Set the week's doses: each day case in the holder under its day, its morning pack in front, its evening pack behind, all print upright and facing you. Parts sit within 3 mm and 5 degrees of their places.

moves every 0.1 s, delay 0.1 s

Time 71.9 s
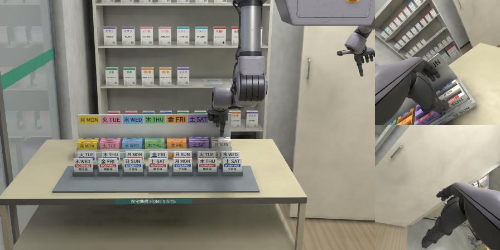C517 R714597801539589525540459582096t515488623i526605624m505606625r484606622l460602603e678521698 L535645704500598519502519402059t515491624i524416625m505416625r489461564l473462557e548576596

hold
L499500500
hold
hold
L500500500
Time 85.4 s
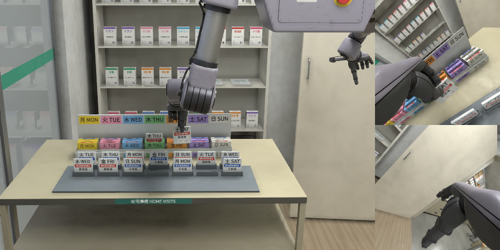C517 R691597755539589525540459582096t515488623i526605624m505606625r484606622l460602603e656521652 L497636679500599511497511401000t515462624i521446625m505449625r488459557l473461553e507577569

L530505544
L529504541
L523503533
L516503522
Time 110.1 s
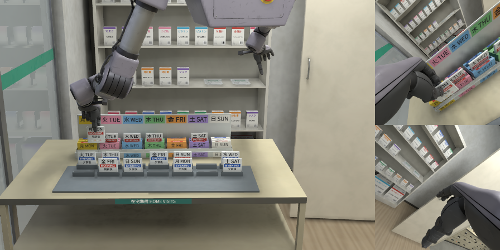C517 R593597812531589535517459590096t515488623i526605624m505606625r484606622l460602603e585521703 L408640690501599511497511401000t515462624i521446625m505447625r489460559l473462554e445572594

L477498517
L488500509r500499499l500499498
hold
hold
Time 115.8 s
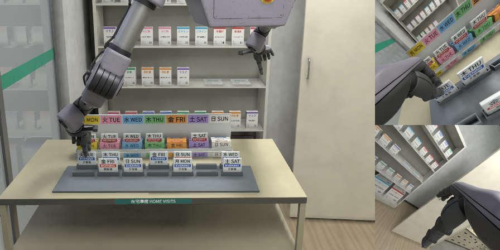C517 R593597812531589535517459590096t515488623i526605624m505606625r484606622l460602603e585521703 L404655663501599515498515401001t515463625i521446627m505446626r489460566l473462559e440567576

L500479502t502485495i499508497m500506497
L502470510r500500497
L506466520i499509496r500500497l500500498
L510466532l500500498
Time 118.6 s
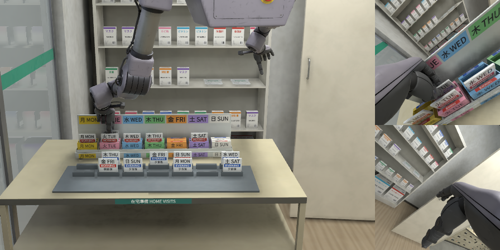C517 R593597812531589535517459590096t515488623i526605624m505606625r484606622l460602603e585521703 L420648705498600508502508400000t515461624i521446625m505446625r488457556l472460551e458574611

L500500500
hold
Lt501489496i500506498m500504498
L500501501t500496499i500502499m500502499
Lt500501500i500499500m500499500
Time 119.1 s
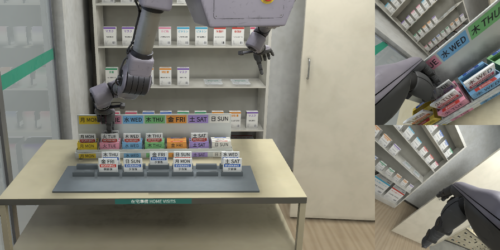C517 R593597812531589535517459590096t515488623i526605624m505606625r484606622l460602603e585521703 L420648705498600508502508400001t515461624i521446626m505446625r488457556l472460551e458574611

hold
Lt500501500i500499500m500499500
Lt500501500m500499500
L501499500t500502500i500498500m500497500
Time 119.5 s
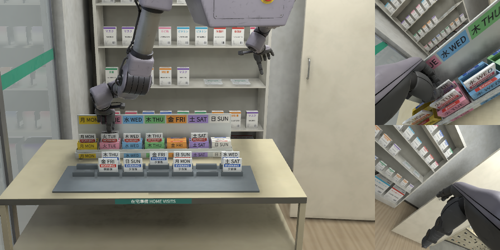C517 R593597812531589535517459590096t515488623i526605624m505606625r484606622l460602603e585521703 L420648705498600508502508400004t514463624i521444626m505444625r488457556l472460551e458574612

L501494500t500502500
L500487500i500497500r500501502l500501502
L499476500
L499469500
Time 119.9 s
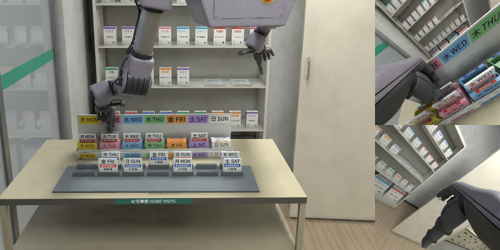C517 R593597812531589535517459590096t515488623i526605624m505606625r484606622l460602603e585521703 L420644705498600508502508400008t514465624i521442626m505442625r488458557l472460552e458574610

L500478500t500499500m500499500r500500501
Lr500501503l500501502
Lt501500500r500501505l500501504
Lr500501505l500501504
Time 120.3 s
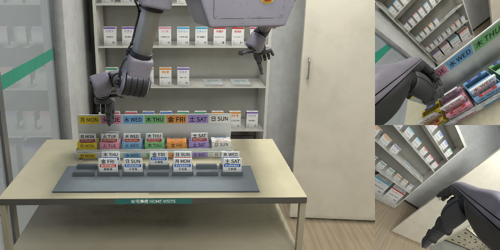C517 R593597812531589535517459590096t515488623i526605624m505606625r484606622l460602603e585521703 L420637705498600508502508400008t514465624i521441626m505441625r488459560l473461554e457575607

Lr500501504l500501504
Lr500500503l500501503
L498500498500501500500t500503500i500497500m500497500r500500502
L496501495500505500500t500505500i500495500m500495500
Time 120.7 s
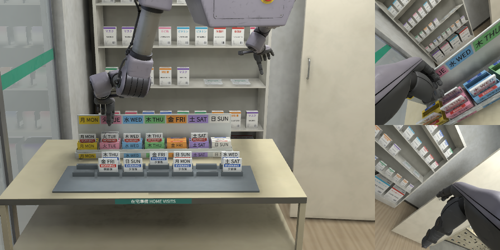C517 R593597812531589535517459590096t515488623i526605624m505606625r484606622l460602603e585521703 L420637705498600508502508400009t515465624i521441626m505441625r489460565l473463559e457575607

L494502492500509499500r500500501
L493503490501513499500
L492503489501515499500
L491503489501515499500
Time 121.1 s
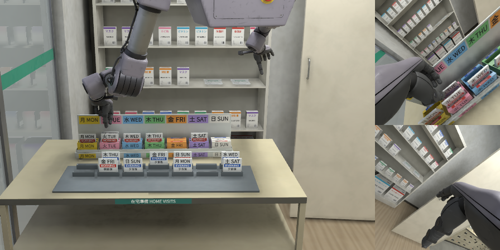C517 R593597812531589535517459590096t515488623i526605624m505606625r484606622l460602603e585521703 L418638701500600509487509401018t515470624i522436626m505436625r489460566l473463559e452573605

L492502491501513499500
L494502492500510499500
L497502494500506499500
L498501497
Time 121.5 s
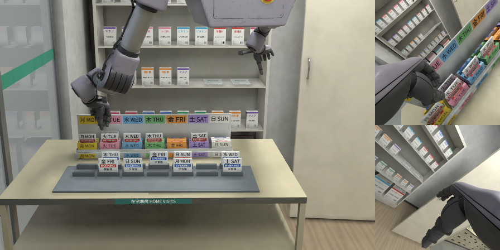C517 R593597812531589535517459590096t515488623i526605624m505606625r484606622l460602603e585521703 L415639697503600510470510405018t515470624i522436626m505436625r489460566l473463559e445571605

hold
hold
hold
B496498503
B487492513
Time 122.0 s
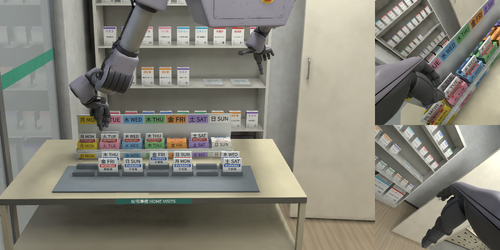C517 R593597812531589535517459590096t515488623i526605624m505606625r484606622l460602603e585521703 L414639697503599510470510405018t515470624i522436626m505436625r489460566l473463559e444570604

B475483527
B464475541
B456469550
B453467552
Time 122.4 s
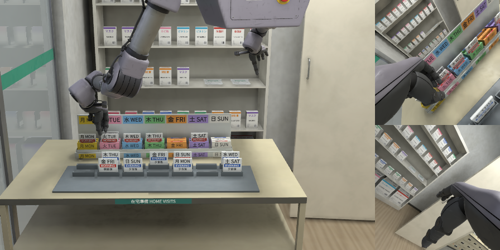C517 R586597808528589537511459591096t515488623i526605624m505606625r484606622l460602603e586521699 L416639681502599510477510403018t515470624i522436626m505436625r489460566l473463559e452570590

B455468550
B460471545
B469478535
B481487522
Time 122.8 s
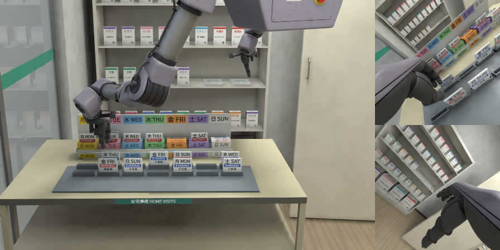C517 R572598797522589541496459591096t515488623i526605624m505606625r484606622l460602603e589521691 L425639644501599510493510401018t515470624i522436626m505436625r489460566l473463559e473570563

hold
hold
hold
hold
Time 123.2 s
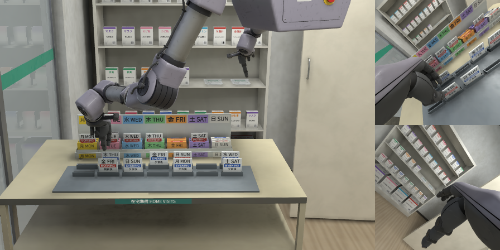C517 R569597796521589541494459591096t515488623i526605624m505606625r484606622l460602603e590521689 L426639639500599510495510401018t515470624i522436626m505436625r489460566l473463559e479570557

hold
hold
L500511507
L501521514
L501522518
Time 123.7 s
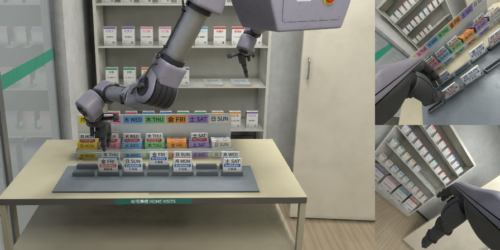C517 R569597796521589541494459591096t515488623i526605624m505606625r484606622l460602603e590521689 L426641640500599510495510401018t515470624i522436626m505436625r489460566l473463559e478570559

L500520514
L500512508
hold
hold
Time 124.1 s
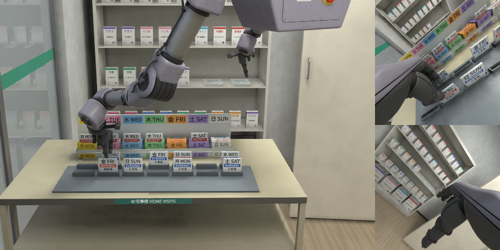C517 R569597796521589541494459591096t515488623i526605624m505606625r484606622l460602603e590521689 L427649646501599510495510401018t515470624i522436626m505436625r489460566l473463559e478568570

L499500500
hold
hold
hold
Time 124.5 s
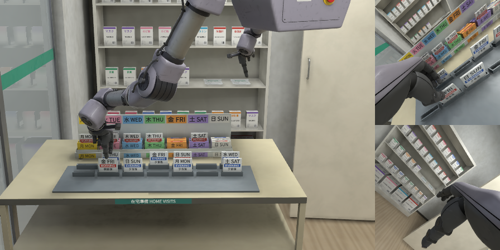C517 R569597796521589541494459591096t515488623i526605624m505606625r484606622l460602603e590521689 L427649646500599510495510401018t515470624i522436626m505436625r489460566l473463559e478568570

hold
hold
L499500500
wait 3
L501507500t500498500i500503500m500501500
L501515500499500500500t500494500i499506500m500505500
